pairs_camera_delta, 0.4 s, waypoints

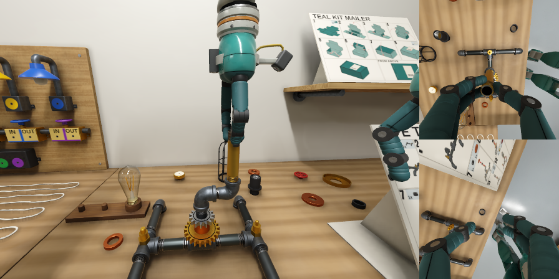R 260 47 175, 0 97 25, 46 22 -86, 47, tips 0 -32 145, 12 31 147, -12 31 146. L 43 -7 272, 2 96 27, 0 27 -96, 9, tips 0 13 145, 12 -12 146, -12 -14 146. Base. Head 14 15. Camera 313, 0 -97 -25

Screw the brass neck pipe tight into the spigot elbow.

R: position x=-1 y=+0 z=+1 rotation rx=-0.1 ry=+0.0 rz=+0.0 grip=-1 thumb thumb_x=+0 thumb_y=+0 thumb_z=-1 index index_x=+0 index_y=+0 index_z=+0 middle middle_x=+0 middle_y=+1 middle_z=+0 | L: position x=-2 y=-1 z=+2 rotation rx=+0.0 ry=+44.5 rz=+11.5 grip=-9 thumb thumb_x=+0 thumb_y=-33 thumb_z=-21 index index_x=+0 index_y=+25 index_z=-13 middle middle_x=+0 middle_y=+26 middle_z=-14 | base forward=+0 left=+0 turn_left=+0.0
